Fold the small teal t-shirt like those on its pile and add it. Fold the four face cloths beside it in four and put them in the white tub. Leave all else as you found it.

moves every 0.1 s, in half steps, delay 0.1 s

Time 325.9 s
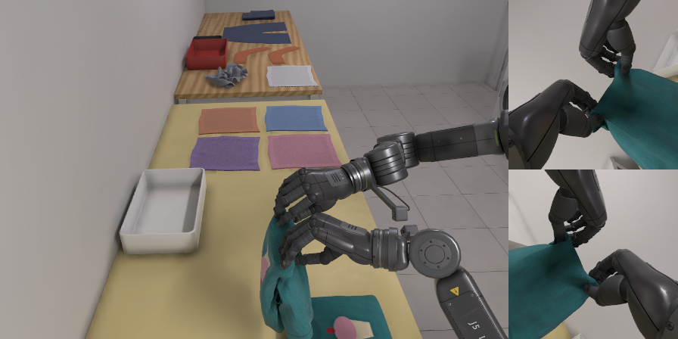C532 R513628405426567498445437445001t519541624i522559627m503556627r487548622l472550609e591639488 L515628379426567497559563449000t521457623i522439627m505445626r487451622l472449609e601655314

Le490468469
L503496500e488454458
Le489450459
R502502499500500503500 L502502499500500503500e495464467
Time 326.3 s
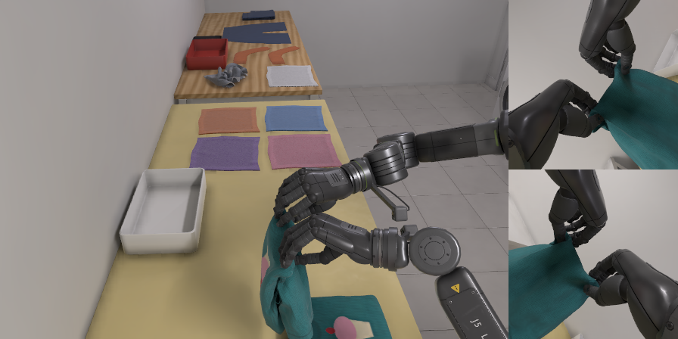C532 R513628405426567498445437445001t519541624i522559627m503556627r487548622l472550609e591639488 L515628379425567497559563449000t521457623i522439627m505445626r487451622l472449609e599649309

R500514497501500507500 L502514496501500507500e509494479
R500528494500500513500 L500526494500500513500
R502536493500500518500 L501536492500500516500
R503542492500498521500 L501540492498500520500
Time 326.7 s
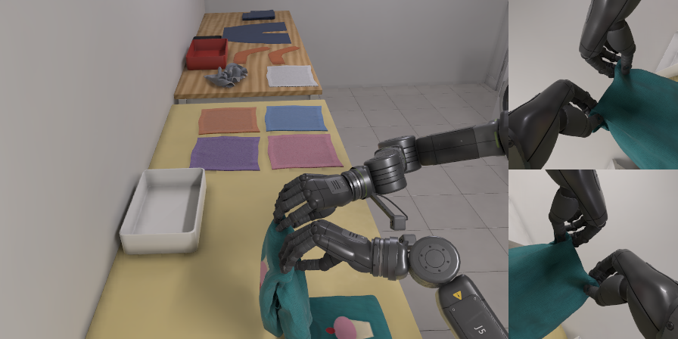C532 R513630405423564498448435445001t519541624i522559627m503556627r487548622l472550609e592642488 L514630378423563497556566449000t521457623i522439627m505445626r487451622l472449609e601647304

R503540495498498523500 L502540493498500523500
R505540496500498524500 L507540496500500524500
R511536498498500523500 L513536500501500523500
R523532499498500523500 L521534500500500521500
